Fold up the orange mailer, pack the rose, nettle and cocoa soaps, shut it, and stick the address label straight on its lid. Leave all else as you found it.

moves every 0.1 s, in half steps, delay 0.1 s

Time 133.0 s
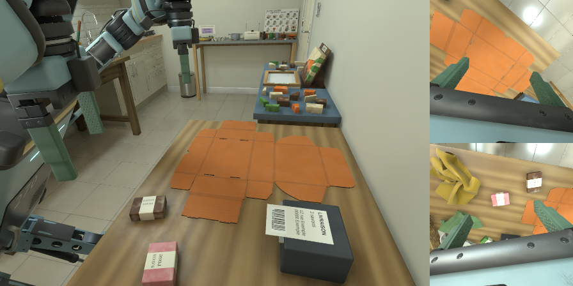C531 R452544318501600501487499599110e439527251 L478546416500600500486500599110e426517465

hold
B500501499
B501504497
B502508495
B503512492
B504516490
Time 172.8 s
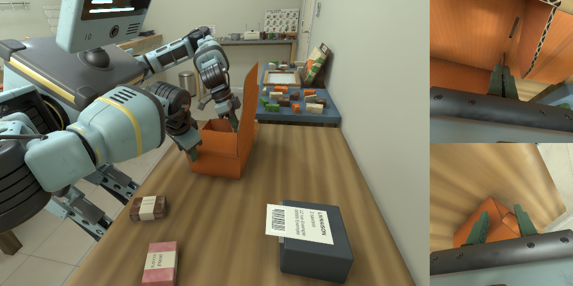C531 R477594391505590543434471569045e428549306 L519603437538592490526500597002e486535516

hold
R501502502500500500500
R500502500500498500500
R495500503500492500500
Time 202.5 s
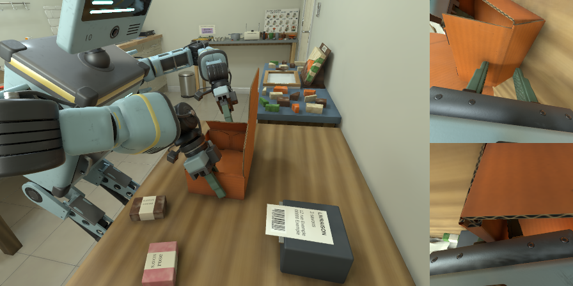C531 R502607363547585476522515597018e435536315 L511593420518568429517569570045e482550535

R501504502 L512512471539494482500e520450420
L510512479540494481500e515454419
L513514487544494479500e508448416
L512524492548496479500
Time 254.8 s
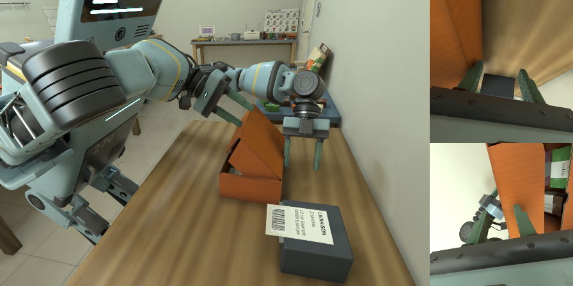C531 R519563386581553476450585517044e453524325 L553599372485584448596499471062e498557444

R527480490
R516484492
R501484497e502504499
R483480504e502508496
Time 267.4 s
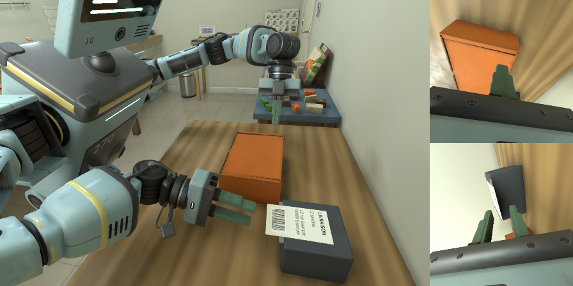C531 R515591329595522478479597506030e417561282 L543582406492595470596500472000e503539485

R500498500
hold
R512498497
R538498490502502499500e522492508
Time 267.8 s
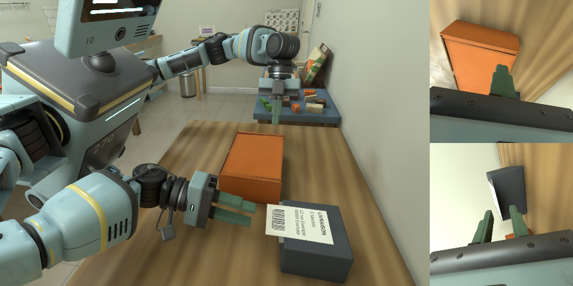C531 R515591329595521478480598506030e417562282 L543582406492595470596500472000e503539485

R552498488
R541498490
R525500494
R509500496
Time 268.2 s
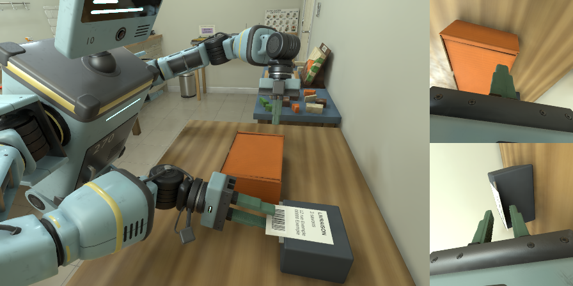C531 R524591327595521477480598507030e421561284 L543582407492595470596500472000e503539485

hold
hold
R500500500500500500470
R500500500
hold
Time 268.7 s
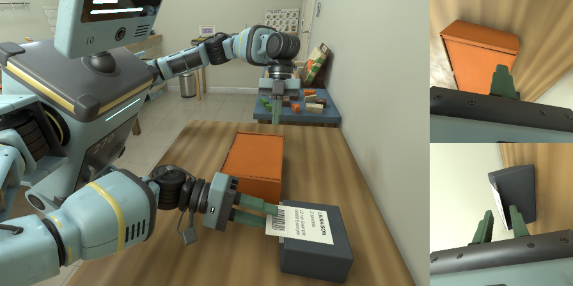C531 R525591326595521477480598507025e422561284 L543582406492595470596500472000e503539485

hold
hold
hold
R497492502
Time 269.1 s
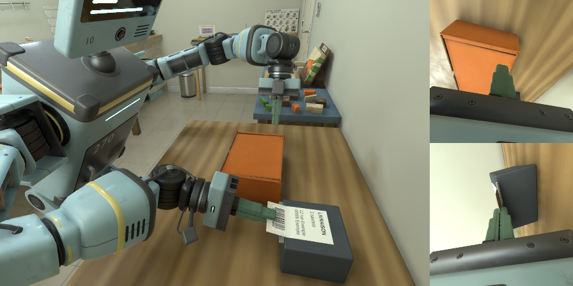C531 R525590326595520477481598507000e422561284 L543582407492595470596500472000e503539485

R492466503
R488438510501500502500e491464497
R491426523502502506500e505456504
R499436546502504511500e536452519
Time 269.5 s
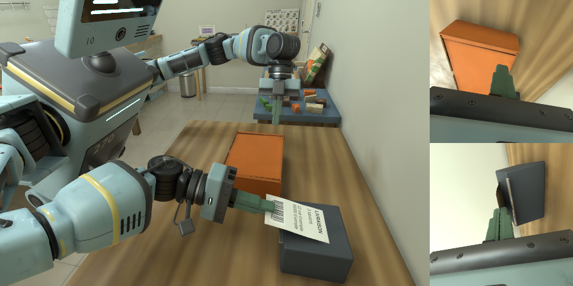C531 R524583327595521477480598507000e421558283 L543582406492595470596500472000e503539485

R509460580504508514500e573454543
R508480602504508514500e593462559 Le500500500
R500494607e587478561
R489502605e579486563 Le500502500
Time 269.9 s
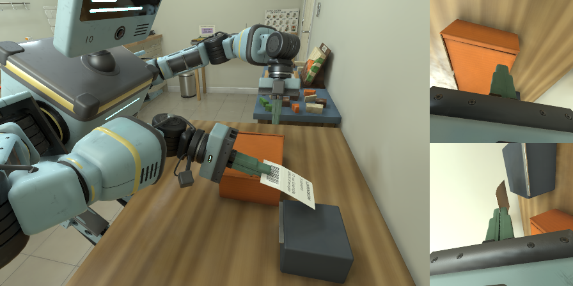C531 R524574346591531474471595511000e438547295 L543583407491595470596500472000e503539485

R484504601500500500500e572490568
R484508601e569498570
R485500602e566496577
R484504601e562496586
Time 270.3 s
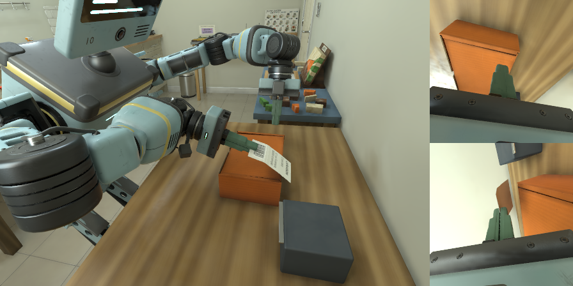C531 R521574366591531474470595511000e450546307 L543582406492595470596500472000e503539485

R484504601e557500589
R487506580e542504573
R494504542
hold
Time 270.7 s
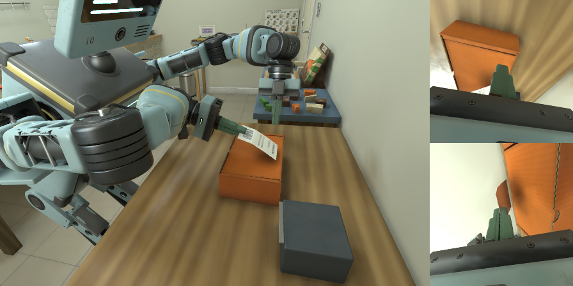C531 R517576386591532474470595511000e462546325 L543582407491595470596500472000e503539485

hold
hold
R500500500
R500502500 L500500496
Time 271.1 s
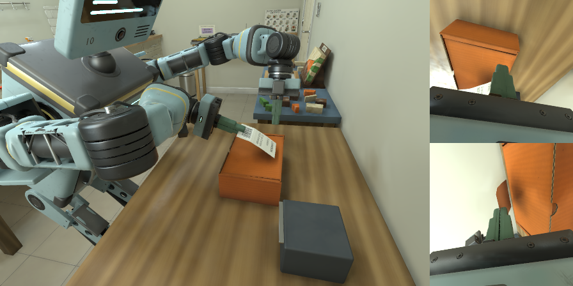C531 R517576387591532474470595511000e462546326 L543582406492595470596500472000e503539485

R497516499 L488500463
R496534500 L474502422
R493542500 L465504401
R491540501 L466506403e491498420
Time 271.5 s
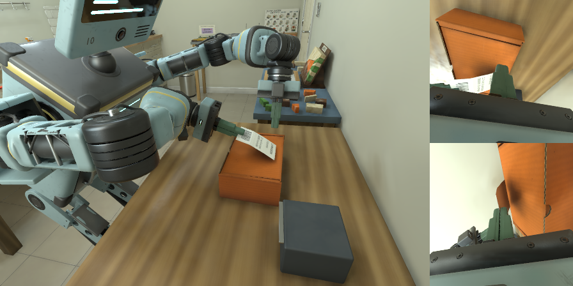C531 R516579388591532474470595511000e463548326 L540582398491595470596500472000e503540479

R493534504 L473524425e492502436
R493530504498500501500 L479544449
R497520502 L488550474
L497538492
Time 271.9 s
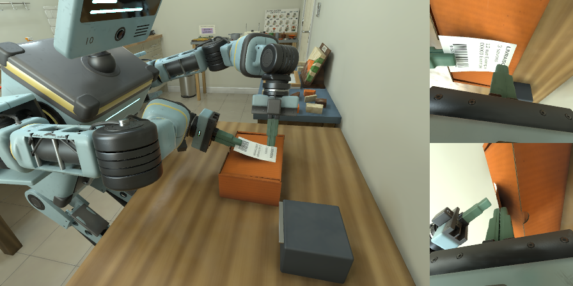C531 R515587388591532474470595511000e464553327 L534587381491595470596500472000e502541465

L500520500
L501506502
hold
hold
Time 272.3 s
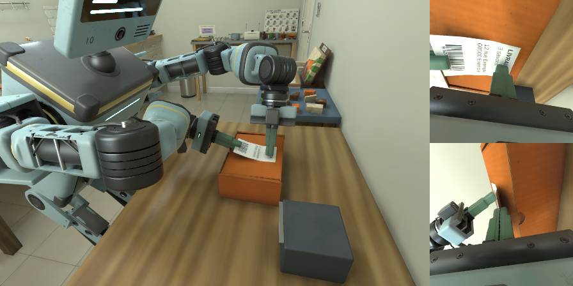C531 R515588388591532474470595510000e464553327 L534592380492595470596500472000e503544465

R500498500500500500512
R500496500
R497494499
R494496502
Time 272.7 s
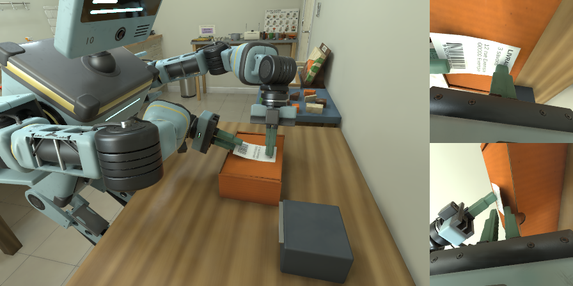C531 R515587388591532474470595511012e464553327 L534592380492595470596500472000e503544465

R488496503
R481498507 L501504502
R470496510e504492509 L497492502
R463496512e505488516 L489480505
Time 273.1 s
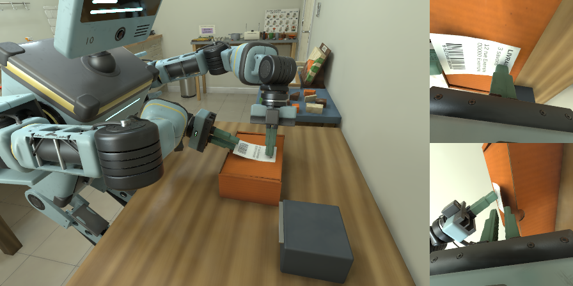C531 R512587389591532474470595510012e464553328 L534592380492595470596500472000e503544465

R463498512e506484520 L467480512
R469502511e505480523 L450494515
R483500506e503480515 L460514512
Re500490504 L480526506
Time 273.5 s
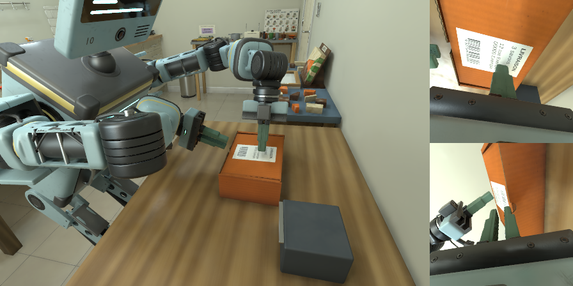C531 R504587391591532474470595510012e465550332 L527589382492595470596500473000e503541470

R501502497 L495524503
L498506501
L497492502
L488480503
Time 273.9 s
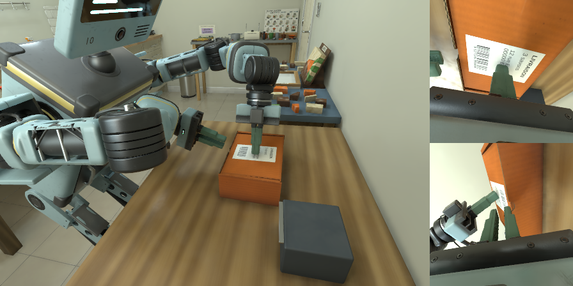C531 R503586391591532474470595510012e465548332 L525592383492595470596499473000e504542472

L468480509
L450494515e497480525
L461514513
L480528506
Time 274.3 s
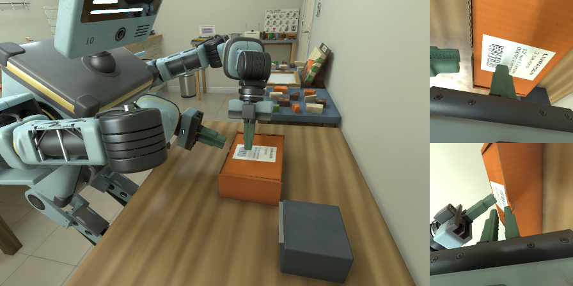C531 R504586391591532474470595510012e465548332 L518589385492595470596500472000e503539475

L494522502
L500504500
L503482498
L506460498
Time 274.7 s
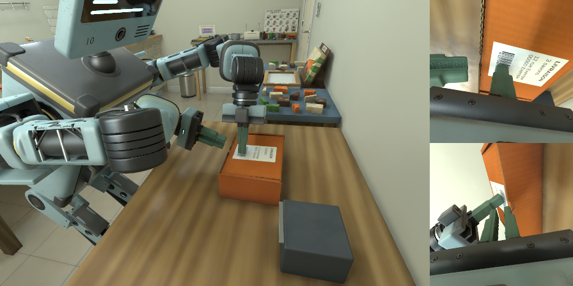C531 R503586391591532474470595510012e465548332 L516592385492595470596499473000e503539477

L505464497
L502486499
hold
hold
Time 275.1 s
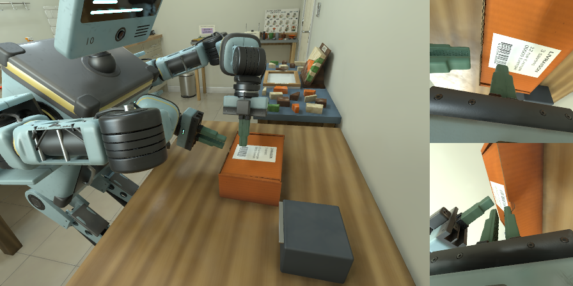C531 R503586391591532474470595510012e465548332 L517587385492595470596500472000e503537476

R500500500500500500518 L524484534500498500530
R500496500 L548466567e499490553
R502484492503500508500e489472486 L556458580500500500500e496488560
R504470481504500517500e476446470 L555460579e495490551
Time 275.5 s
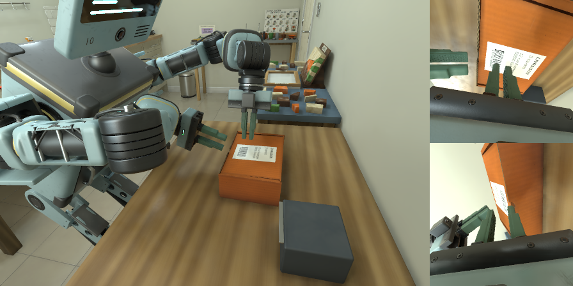C531 R504586391591532474470595510030e465548332 L522583392492595470596500473016e503537482

R504460473506500520500e466436462 L557460577e494492547
R504460473507500522500e463440462 L555460579e492492543
R504460476507500522500e465456461 L555460579e492494539
R502462477507500519500e470474465 L552464574e492496531
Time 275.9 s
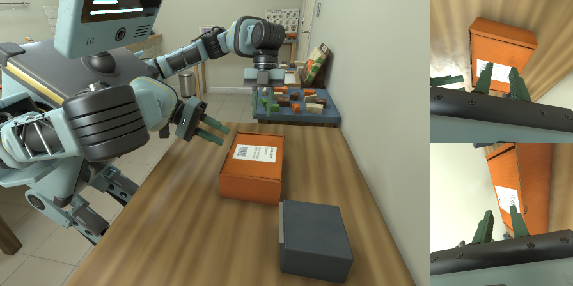C531 R504579386586545475457589514030e459536325 L534574410492595470596500473030e501535492

R500478486505500511500 L531478544
L511492514
hold
hold
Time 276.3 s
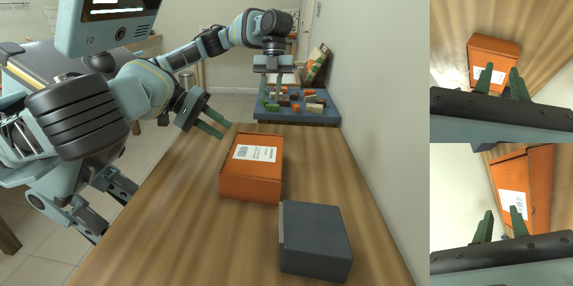C531 R504573383581554477449584516030e455532320 L541569420492595470596500473030e500534496

hold
hold
L499500498
hold
L499500498
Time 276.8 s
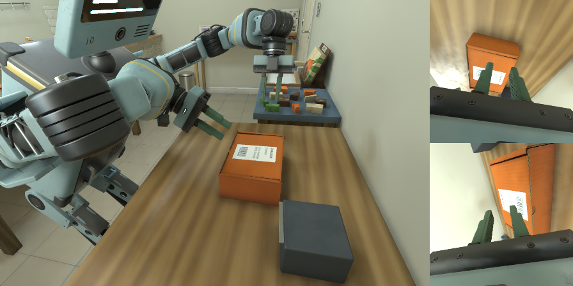C531 R505573383581553477449585516030e455533320 L541569420492595470596500473030e500534496

hold
hold
hold
hold
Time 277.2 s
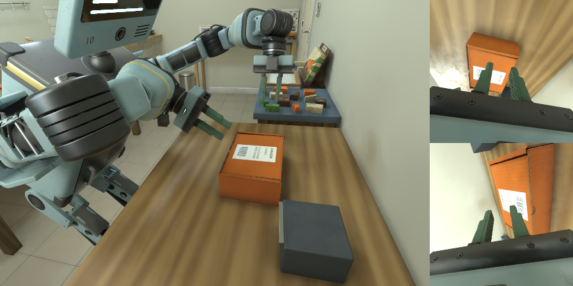C531 R505573383581553477449585516030e455533320 L540569420492595470596500473030e500534496

hold
hold
hold
hold
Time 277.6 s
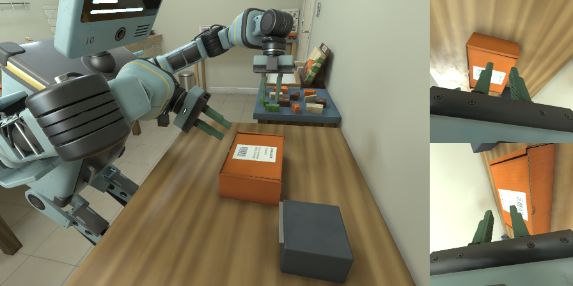C531 R505573383581553477449585516030e455533320 L540569420492595470596500473030e500534496

done
